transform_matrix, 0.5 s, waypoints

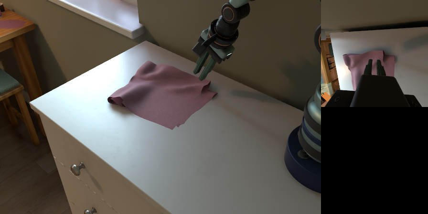R 246 -288 1007, 28 -33 -90, -58 69 -44, 13. Camera 334 549 1573, 2 -78 -63, -100 1 -5
matrix: -0.764 -0.580 0.283 0.246 -0.645 0.689 -0.331 -0.288 -0.003 -0.435 -0.900 1.007; gripper: 0.013

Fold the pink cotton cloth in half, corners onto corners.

matrix: -0.801 -0.536 0.266 0.232 -0.599 0.716 -0.358 -0.312 0.001 -0.446 -0.895 1.007
